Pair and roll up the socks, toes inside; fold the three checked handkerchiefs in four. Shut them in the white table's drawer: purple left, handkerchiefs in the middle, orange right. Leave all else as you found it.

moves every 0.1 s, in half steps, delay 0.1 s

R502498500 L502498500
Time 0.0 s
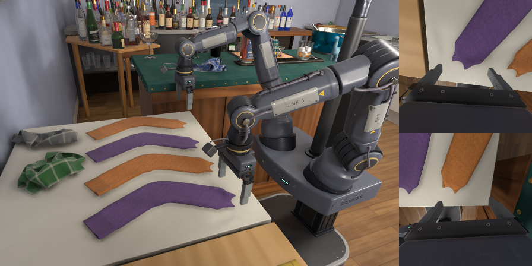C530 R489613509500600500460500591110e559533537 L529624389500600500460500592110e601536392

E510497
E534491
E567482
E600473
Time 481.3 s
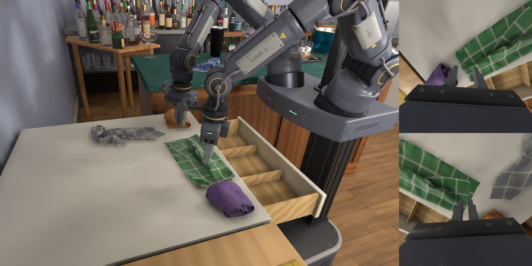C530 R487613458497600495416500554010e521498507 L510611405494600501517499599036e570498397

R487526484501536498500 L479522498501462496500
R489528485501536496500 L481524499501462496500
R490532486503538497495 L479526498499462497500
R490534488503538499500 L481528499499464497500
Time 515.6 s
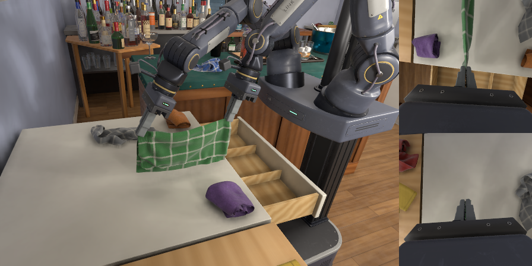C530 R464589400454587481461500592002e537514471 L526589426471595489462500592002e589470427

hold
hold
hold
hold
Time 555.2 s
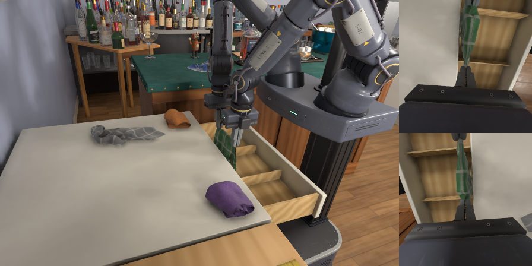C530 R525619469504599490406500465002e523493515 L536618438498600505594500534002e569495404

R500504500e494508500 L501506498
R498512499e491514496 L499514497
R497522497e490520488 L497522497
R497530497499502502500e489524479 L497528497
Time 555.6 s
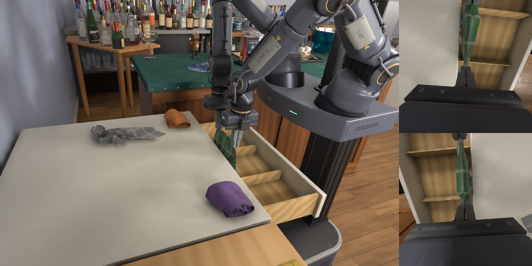C530 R524620469504599490406500465002e522494515 L536620438498600505594500534002e568498400

R499532497e490522477 L499532497
R504530500500500500500e492522476 L504532501
R511528504 L511528504
R517524506 L517524506
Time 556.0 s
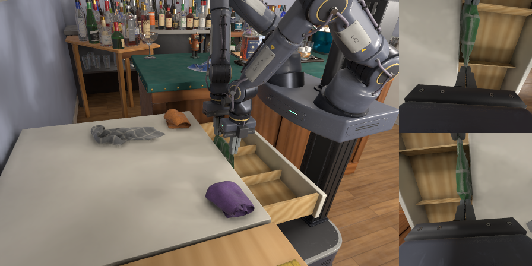C530 R524628468504599490406500466002e520499508 L536628437498600505594500534002e564503402

R525520507 L524520509
R529516509 L531516510
R532516512 L532514510
R532518512 L532516512
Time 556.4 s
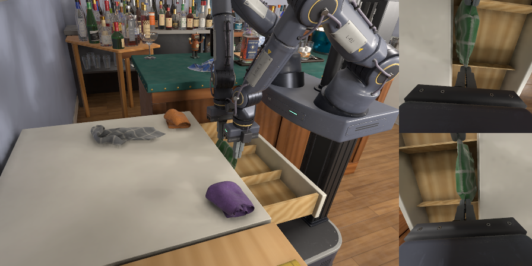C530 R529632470504599490406500466002e523499500 L541632439498600505594500534002e561504407

R532520512 L532520512
R532524512 L530524511e482510530
R530526511 L528526511e481512533
R529528509 L529528509e479512550
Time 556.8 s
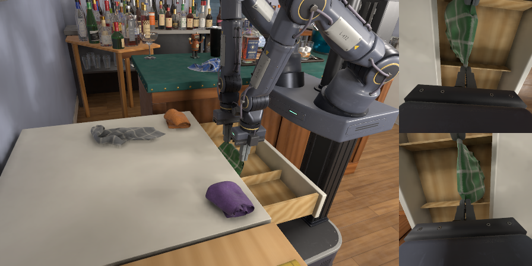C530 R535636472504599490406500466002e530500487 L546636441498600505594500534002e559504412

R528528511 L528528511e480516546
R528528511 L528530511e483528511
R526528510 L529528509
R526528510 L529528509
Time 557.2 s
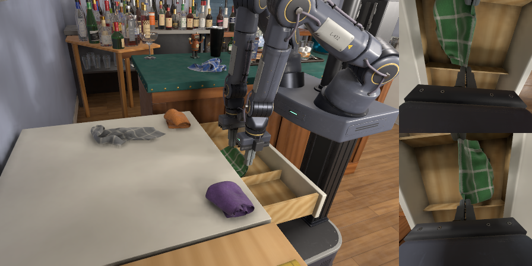C530 R541642474504599490406500466002e542506470 L552642443498600504594500534002e555508420

R528528511 L528528511
R528528511 L526528510
R528528511 L526528510
R526528510 L526528510
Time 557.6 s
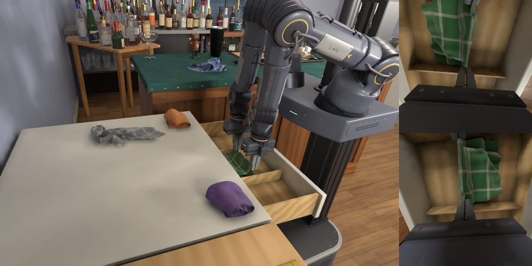C530 R547650477504599490406500466002e551518459 L559650445498600505594500534002e553521411

R524526511 L525526512
R522524509 L524524511
R522522509 L522522509
R522520509 L521520508
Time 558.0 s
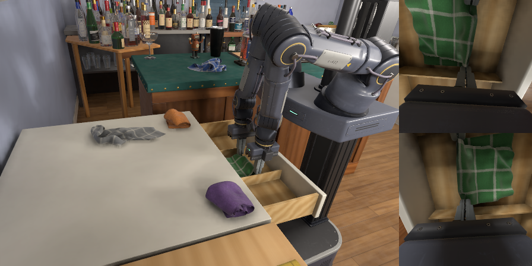C530 R551655478504599491406500466002e555524455 L563655447498600505594500534002e552528408

R519518507 L519518507
R513512505 L513512505
R507506503 L507506503
R503502503 L504502501
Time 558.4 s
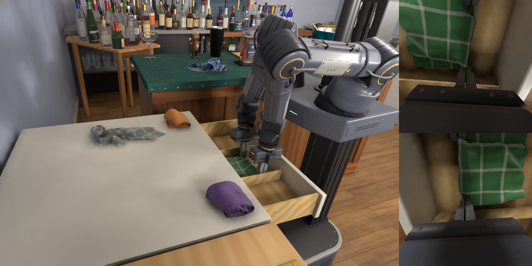C530 R555659480504599491406500466002e559530452 L567659448498600505594500534002e552535405

hold
hold
R502500501500500500522 L502498501500500500522
hold
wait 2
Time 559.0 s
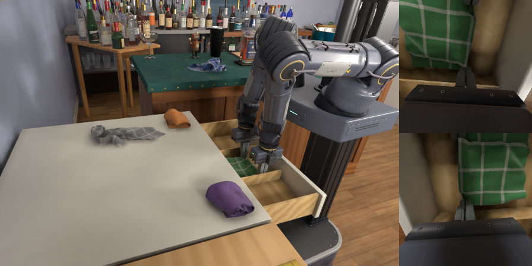C530 R555659480504599491406500466002e559530452 L567659448498600505594500534002e552536405

hold
hold
hold
hold
R506498502e512506496 L505500504
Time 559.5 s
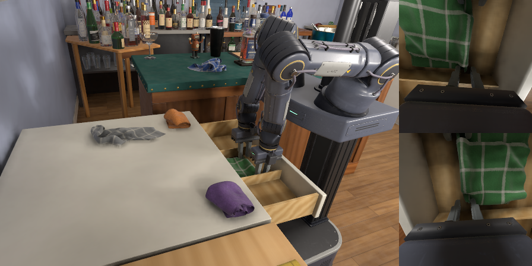C530 R555659480504599491406500466024e559530452 L567659448498600505594500534024e552536405

R511496504e517504494 L511498506
R516494508e517502494 L517494506
R516488508e514496497 L517488506
R511476504e508478501 L511476504
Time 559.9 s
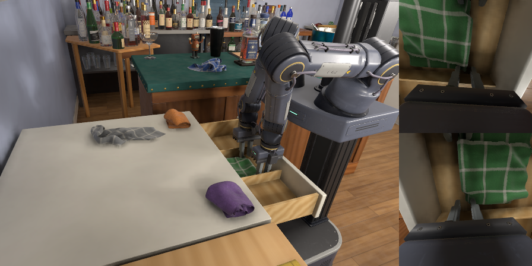C530 R558658481504599491406500466024e563530451 L569658449498600505594500534024e552536405

R506464502e502462507 L504464501
R501458503e495456513 L502456501
R497454501 L500452500
R494450500 L495450496502500501500
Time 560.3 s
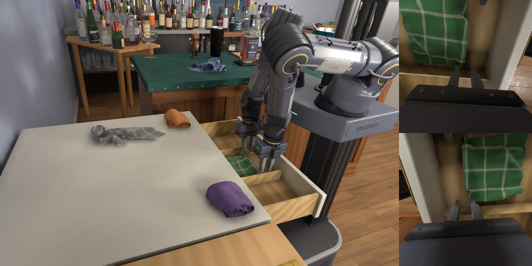C530 R559651481504599490406500466024e563521453 L570650449498600505594500534024e553527405

R487448499498500499500 L489450494
R477450498 L481452488504500501500e520426510
R465452495496500499500 L470452482504500501500e524420516
R457454494 L464454478504500501500
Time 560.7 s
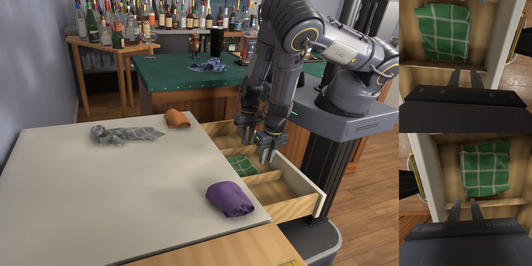C530 R555640480504599489406500466024e556506462 L567640447497600507594500534024e558511406

R456458496498500499500 L464458478
R456458496498500499500 L464458478504500501500
R460460498498500499500 L465458478504500501500e528440528
R463462501 L467460479504500501500e534460489
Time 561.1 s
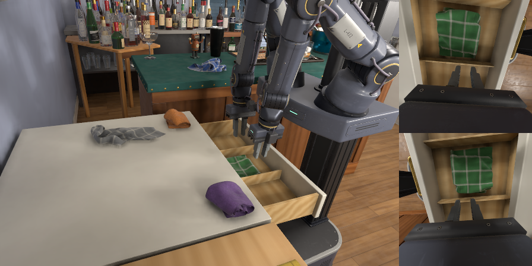C530 R545630479505599488406501466024e543493479 L559631442497599510594500534024e564496413

R469468503498500499500 L474466479e535482453
R469470503497500501500 L480470480502500501500e536496434
R464466505 L479468477502500501500
R455460511 L473460470504500501500
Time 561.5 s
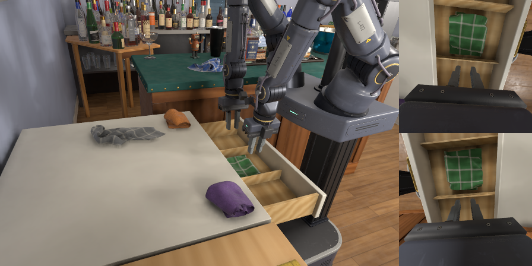C530 R539624480505599486406500465024e532489499 L553624438496599511594500534024e570494405

R451456518 L470458465
R455460517499500497500 L473460464504502501500
R462468515 L477466470
R472476511498500499500 L483476478502500501500
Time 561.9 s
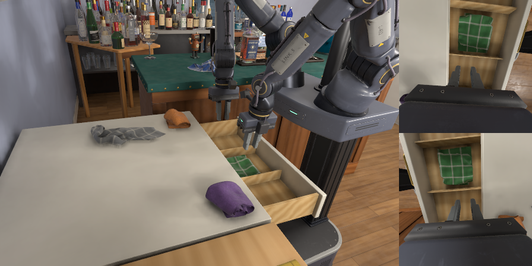C530 R528615482505599486406500466024e524489530 L547615431495599514594500534024e580493391

R485486505 L492486488
R495494502 L498494495
hold
R502500501
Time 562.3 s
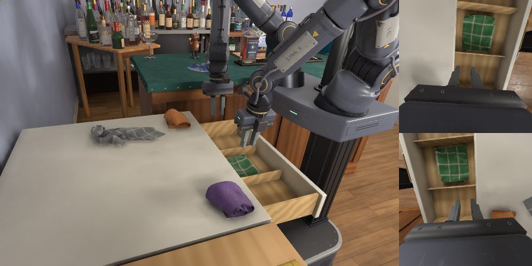C530 R524612484505599485406500466024e524489536 L544612428495599515594500534024e584493387

hold
hold
R486492497500506500500 L501494492500494500500
R469486492500514500504 L497488480502488501504
R449480489498522499500 L494480466501480503500
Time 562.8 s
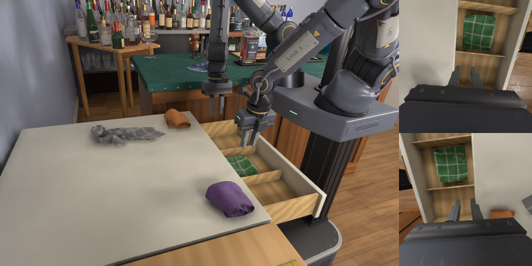C530 R521611483505599485405500469024e524489537 L544611426495599515593500537024e585492387

R437480487497528501507 L496476456499474502507
R430484488497532501500 L496474449500470500500
R428490487497534501503 L497474445502470501503
R425492489496534500500 L499474442502470501500
